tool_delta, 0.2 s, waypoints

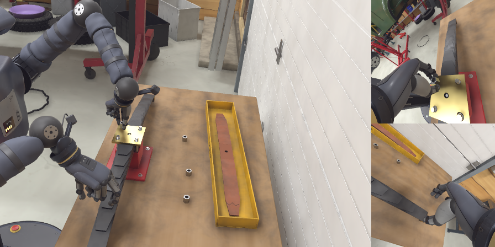R -168 692 715, 0 100 0, 99 0 -10, 61, tips 15 9 125, 24 85 126, 6 85 126, -10 40 66, -22 39 60. L -165 744 1150, 0 100 0, 40 0 -91, 18, tips 15 -30 125, 24 -64 126, 6 -63 126, -10 -41 66, -21 -39 59. Base. Camera 892, 5 53 85, 100 -8 0

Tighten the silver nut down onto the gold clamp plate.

R500500500t500500500i500499500m500500500l501500499 L499499500500500506482t500495500i500503500m500506499r500500500l499500500 B500500500
